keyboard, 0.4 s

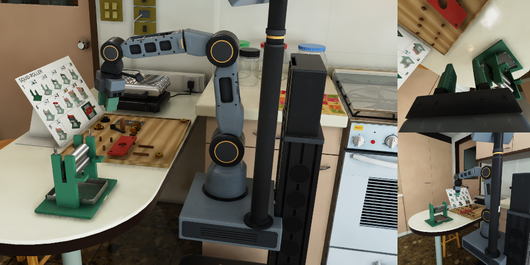R -291 444 1316, -19 98 10, 66 20 -73, 36. Base. Camera 1436, 1 38 93, 100 -2 0

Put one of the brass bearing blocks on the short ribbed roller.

> d12 f45 w84 k3 e16 l3
